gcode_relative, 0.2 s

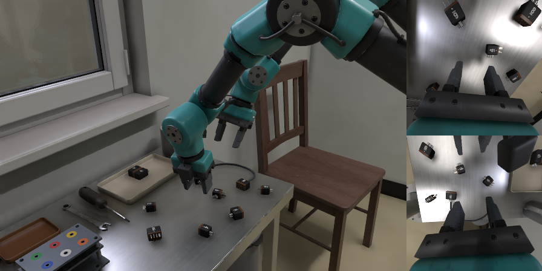R 635 83 890, 18 41 -90, 98 1 20, 45. L 658 224 819, -3 -24 -97, -100 -1 3, 45. Camera 267 917 1313, 43 -81 -41, -89 -46 -3

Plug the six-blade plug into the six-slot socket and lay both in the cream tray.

T2 G91 G1 X-45.9 Y9.8 Z1.6 A-4.3 B0.9 C-17.7 S45.1
